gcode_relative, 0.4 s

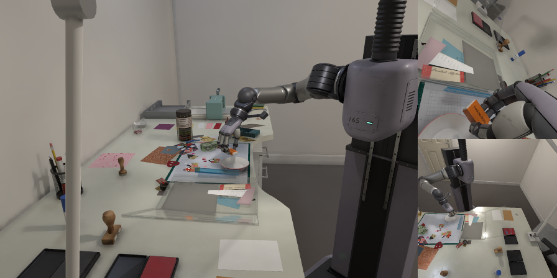R 303 -361 91, 0 0 -100, 100 4 0, 17, tips 13 24 104, 17 54 105, 3 53 105, -11 51 102. Camera 950 381 487, -56 -76 -34, -79 61 -4

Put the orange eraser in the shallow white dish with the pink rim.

G91 G1 X-20.5 Y-5.1 Z-26.4 A0.0 B0.3 C5.4 S2.7
M100 (thumb) -1.7 -0.5 -0.1
